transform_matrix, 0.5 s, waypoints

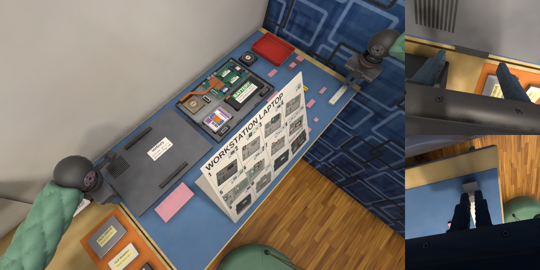R 396 -831 33, 0 0 -100, -100 1 0, 9. L 730 115 67, 0 0 -100, -100 0 0, 80. Base. Camera 401 -6 793, 31 -29 -90, -71 -70 -2
right matrix: -0.008 -1.000 0.001 0.396 -1.000 0.008 -0.004 -0.831 0.004 -0.001 -1.000 0.033; gripper: 0.009
left matrix: 0.000 -1.000 0.003 0.730 -1.000 0.000 0.000 0.115 0.000 -0.003 -1.000 0.067; gripper: 0.080
base: 0.000 0.000 0.000

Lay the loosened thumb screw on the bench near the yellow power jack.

right matrix: -0.007 -1.000 0.001 0.396 -1.000 0.007 -0.004 -0.831 0.004 -0.001 -1.000 0.025; gripper: 0.000
left matrix: 0.001 -1.000 0.003 0.730 -1.000 -0.001 -0.006 0.115 0.006 -0.003 -1.000 0.067
